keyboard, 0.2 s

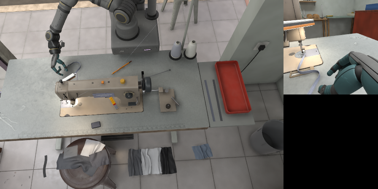R -496 1143 690, 57 70 -43, -60 -1 -80, 15, tips 13 20 105, 13 58 105, 6 36 62. Base. Camera 1942, -2 91 42, 100 2 0

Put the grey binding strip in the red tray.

> d21 f10 s2 e1 j1
